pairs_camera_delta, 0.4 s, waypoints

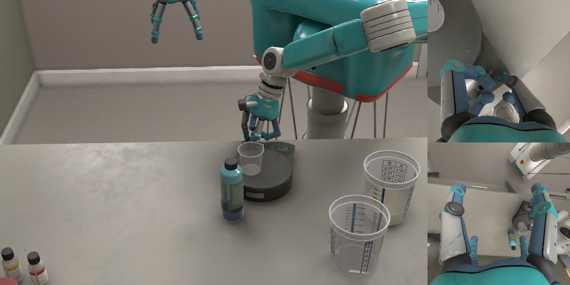R -89 -272 1535, 4 81 58, 76 35 -54, 126, tips 0 -73 123, 72 0 123, 0 72 123, -72 0 123. L 90 -5 1611, -32 86 40, -95 -28 -15, 5, tips 0 -1 122, 19 0 91, 0 -19 91, -19 0 91. Camera 977, -4 -81 -58

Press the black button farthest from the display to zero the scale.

R: position x=-1 y=+1 z=+0 | L: position x=+2 y=+2 z=+1 rotation rx=+0.3 ry=+0.4 rz=-0.6 grip=+2 thumb thumb_x=+0 thumb_y=+2 thumb_z=+1 index index_x=+0 index_y=+0 index_z=+0 middle middle_x=+0 middle_y=+0 middle_z=+0 ring ring_x=+0 ring_y=+0 ring_z=+0
